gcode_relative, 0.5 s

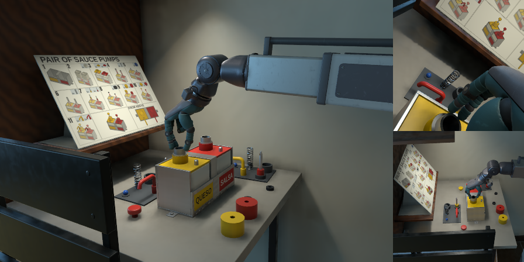R 762 -107 172, -1 1 -100, 97 -25 -1, 29, tips 15 22 122, 25 67 123, 7 67 123, -8 28 64, -18 31 56. Base. Camera 385 603 388, 40 -89 -22, -91 -41 -3

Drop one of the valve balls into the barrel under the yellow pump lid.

G91 G1 X42.7 Y5.9 Z50.0 A-2.8 B0.8 C1.2 S40.7
M100 (thumb) 0.0 -1.0 0.0
M100 (index) -1.0 7.1 0.0
M100 (middle) 0.0 5.4 0.0
M100 (ring) -0.1 0.9 9.3
M100 (little) -1.1 1.0 11.5
